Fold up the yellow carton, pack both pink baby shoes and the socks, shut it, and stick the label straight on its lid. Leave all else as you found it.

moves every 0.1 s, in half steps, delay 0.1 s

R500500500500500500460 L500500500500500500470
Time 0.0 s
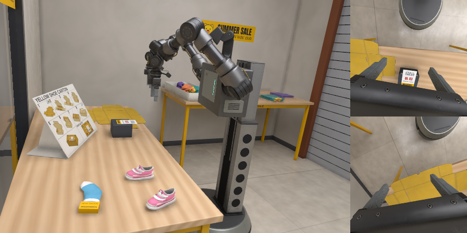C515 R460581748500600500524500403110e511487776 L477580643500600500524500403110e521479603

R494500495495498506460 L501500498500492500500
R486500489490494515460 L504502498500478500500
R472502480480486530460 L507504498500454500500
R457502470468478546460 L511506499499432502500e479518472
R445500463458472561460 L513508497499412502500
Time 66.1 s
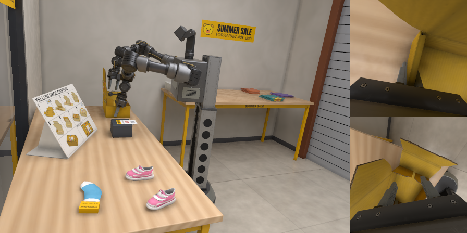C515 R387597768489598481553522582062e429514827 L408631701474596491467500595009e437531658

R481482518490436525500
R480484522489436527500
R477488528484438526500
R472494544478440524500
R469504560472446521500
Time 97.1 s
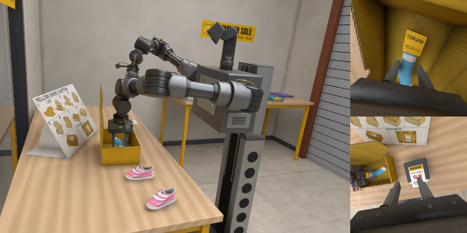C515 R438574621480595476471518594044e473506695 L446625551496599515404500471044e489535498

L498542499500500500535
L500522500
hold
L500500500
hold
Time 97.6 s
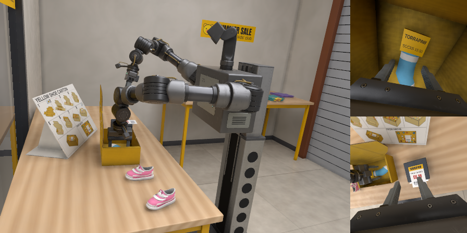C515 R438574621480595476471518594044e473506695 L445632551496599515404500471077e488541499

hold
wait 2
L500472500e501474498
L503442500
L507414501
L517404501499502502512
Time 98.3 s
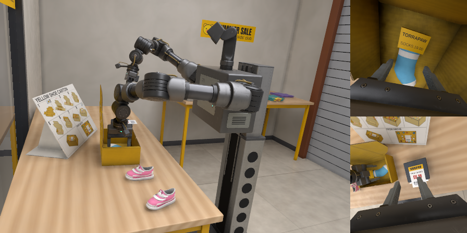C515 R438574621480595476471518594044e473506695 L445627551496599515404500471079e489537499

L530406486495516503500
L541424462488534506500
L546458434482556509500e527438457
L548490413478570511500e529452449
L547510404478576511500e531466440
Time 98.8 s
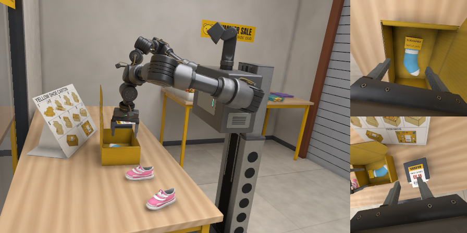C515 R438574622480595476471518594044e473506695 L453607545494599509400494493091e493521492

L547514404477578512500
L547514404477578512500
L548512405474578513500
L546512406474578513500
L544512407477578512500
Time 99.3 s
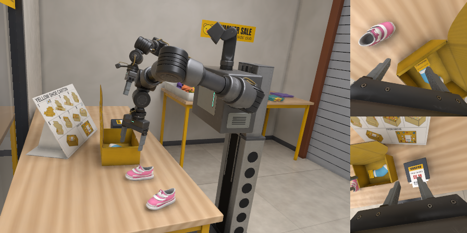C515 R438574621480595476471518594044e473506695 L465610521484599496419489557091e502514476

L543510409477576512500e552494426
L541510417478570511500e553498432
L532508438482554509500
L521504458488536506500
L510502478495518503500
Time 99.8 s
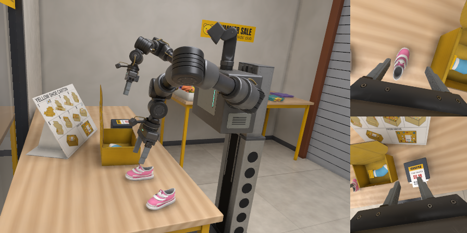C515 R438574621480595476471518594044e473506695 L475613500470595492467498595091e514513459

hold
hold
hold
L510518503500500500482
L517538504
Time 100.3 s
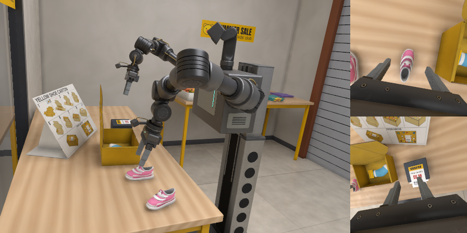C515 R438574621480595476471518594044e473506695 L476613497468595492475500597091e517514455

L517554504
L507560501
L503558500
L501550498
L500530500
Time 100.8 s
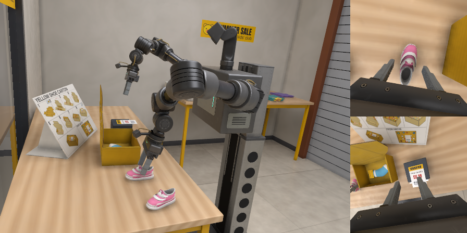C515 R438574621480595476471518594044e473506695 L479625498468595492475500597073e513524455

hold
hold
L500498500500502500460
L500498500500502500460
L500500500500500500460
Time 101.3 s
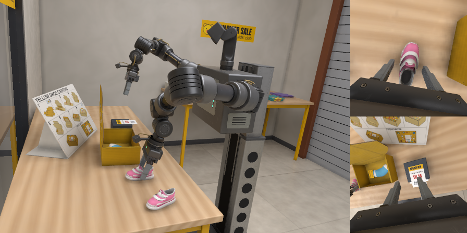C515 R438574621480595476471518594044e473506695 L479629498468595492476500597068e513528455

L500500500500500500468
hold
hold
L500496500
L501476498e502472507
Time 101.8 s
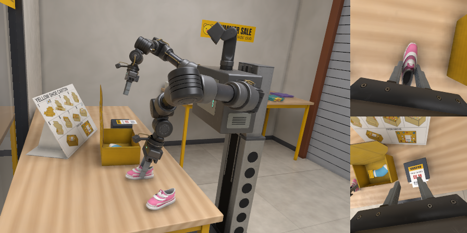C515 R438574621480595476471518594044e473506695 L479629498468595493476500597029e513528454

L501454498
L500428500
L502414501500498500492
L502424501
L500444500
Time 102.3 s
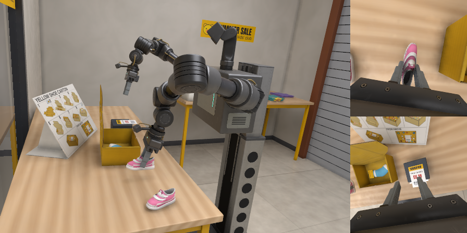C515 R438574621480595476471518594044e473506695 L479616498468594493476499597027e516517455

L498470499
L498488499498500499504
hold
hold
hold
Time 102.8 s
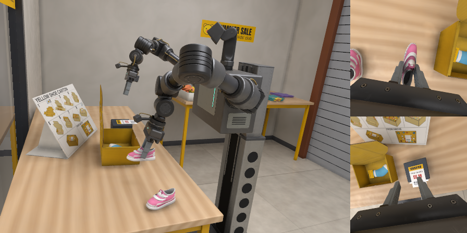C515 R438574621480595476471518594044e473506695 L479609498469595492475500597026e518511455

hold
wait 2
L492480517
L481462536
L466452565e470454563
L454456586e456458583
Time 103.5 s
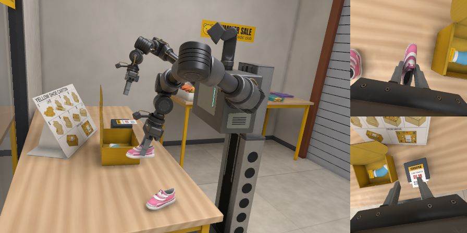C515 R438574621480595476471517594044e473506695 L477606501469595492475500597027e517508458

L444474604500498500500e442476600
L437492616e435494612
L434504619502498501500e437508616
L433506621502498501500e444512620
L436506620502496501500
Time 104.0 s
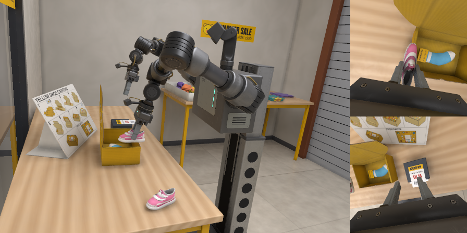C515 R438574621480595476471517594044e473506695 L463600526469595491474500597027e503503483

L437504619
L437504616
L440504609499498502500
L452504585
L468502559
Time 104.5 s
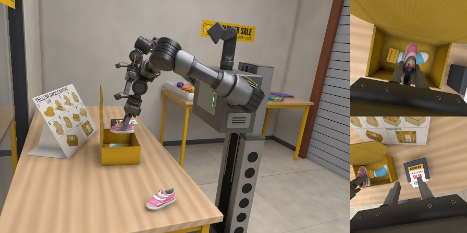C515 R438574621480595476471517594044e473506695 L447602555469595491472500596027e493509513

L485500529502500501500
L494500508
hold
hold
hold
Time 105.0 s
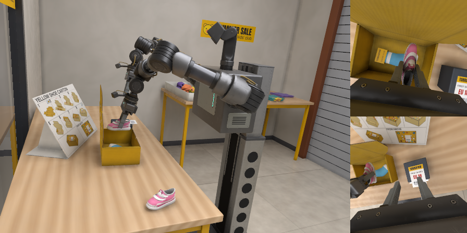C515 R438574621480595476471518594044e473506695 L443602563469595491471500596027e492511522

L498520499
L495544496
L491566495e487542510
L490574497
L491568498
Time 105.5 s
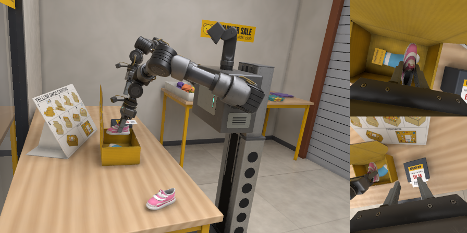C515 R438574621480595476471518594044e473506695 L442610563469595491471500596027e491516522

L496556499
L498542499e490542500
L500534500500500500535e491542495
L500520500
hold
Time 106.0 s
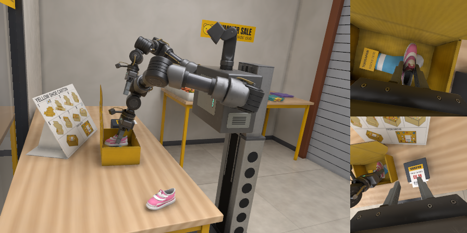C515 R438574621480595476471518594044e473506695 L440623563469595491471500596027e488528523

hold
hold
hold
hold
hold
L500474500
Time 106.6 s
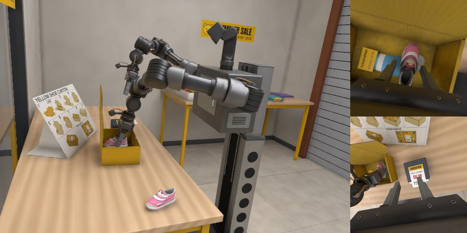C515 R438574621480595476471518594044e473506695 L440624563469595491471500596062e488529523

L503446500
L509418502
L520408498500498500500
L535416472500496500500
L551436441500496500500
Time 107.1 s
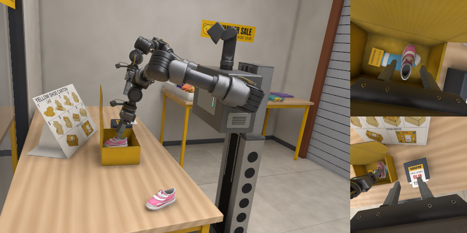C515 R438574622480595476471518594044e473506695 L442610563469595491471500596062e490519521

L560462404500494500500
L564482382500492500500e525468386
L566494371501490498500e532476382
L566496374500490497500
L568496372500490497500
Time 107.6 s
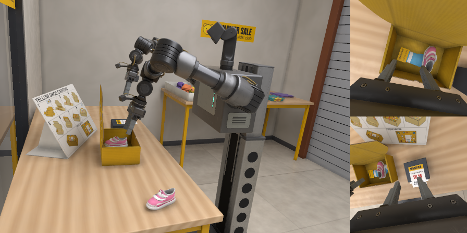C515 R438574621480595476471518594044e473506695 L456601541469594489466499594062e496508497

L566496374498492499500
L566500374500492500500
L566502374500490500530e571500387
L566508374498490499500e578504391
L565512378498490499500e583514395
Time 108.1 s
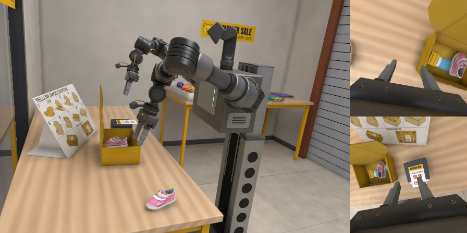C515 R438574621480595476471518594044e473506695 L473600509470594487458499591062e510507467

L567520376500490497500e593524392
L565526375500492500500e603532398
L564532377500492500500e611542405
L564536380498492499500
L562536385498490499500
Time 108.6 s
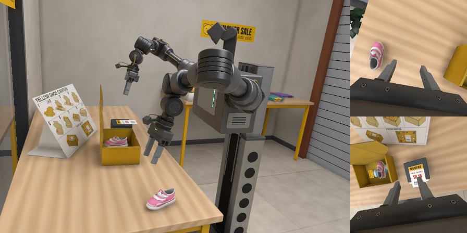C515 R438574621480595476471518594044e473507695 L489605479471594485452499588067e535513441

L558534393498492499500
L548528413500492500500
L532520438
L515510469
hold
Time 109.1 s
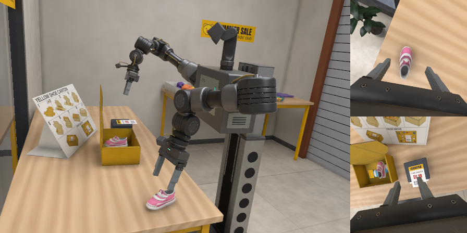C515 R438574621480595476471518594044e473506695 L502613455472595483446499584092e561526427

hold
hold
hold
L501518508500492500482
L503538515500486500500
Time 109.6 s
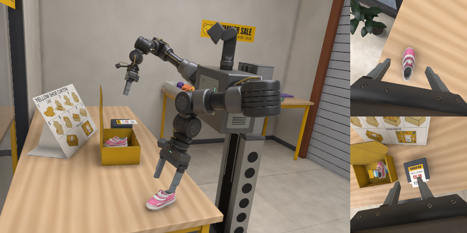C515 R438574621480595476471518594044e473506695 L503613454472595483446500584092e563527427

L501552514e464514507
L501558506
L500556500500498500500
L501550498
L500530500e497526497
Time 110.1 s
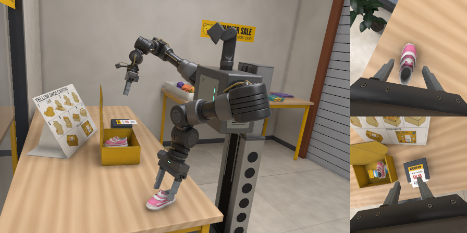C515 R438574622480595476471518594044e473506695 L503625456474595481441500581074e556532427

hold
hold
L501500498500500500460
L501500498500500500460
L500500500500500500460
